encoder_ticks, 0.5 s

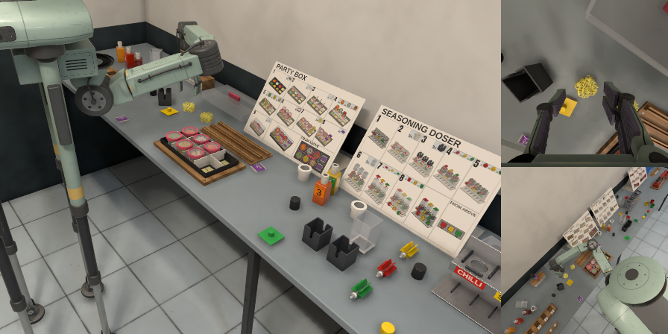R joints 18 107 -91 101 -74 86 40, 647 277 93, 0 0 -100, 67 -74 0, 63. Torso joints 616. Base. Camera 18 -1269 819, 44 71 -55, 87 -49 7
2255,3260,1010,3200,1207,3024,2507,63,616,0,0,2048

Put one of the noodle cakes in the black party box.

2272,3227,967,3240,1162,2980,2528,63,616,0,0,2048
